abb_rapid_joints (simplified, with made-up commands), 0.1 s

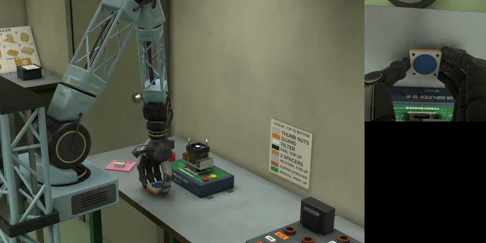R joints -1 29 16 138 -28 16 -45, 474 113 36, 0 0 -100, 6 100 0, 56, tips 0 -41 176, 30 38 178, 0 38 178, -30 38 178. Torso joints 547. Camera -611 -1433 896, 58 75 -32, 79 -61 0
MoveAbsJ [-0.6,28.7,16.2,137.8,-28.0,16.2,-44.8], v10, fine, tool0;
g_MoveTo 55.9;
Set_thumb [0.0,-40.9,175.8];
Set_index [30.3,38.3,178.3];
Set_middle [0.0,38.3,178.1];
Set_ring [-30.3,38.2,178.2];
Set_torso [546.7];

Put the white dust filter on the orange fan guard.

MoveAbsJ [-0.7,28.6,16.1,137.7,-28.0,16.2,-44.8], v10, fine, tool0;
Set_thumb [0.0,-41.8,175.9];
Set_ring [-30.3,38.2,178.3];
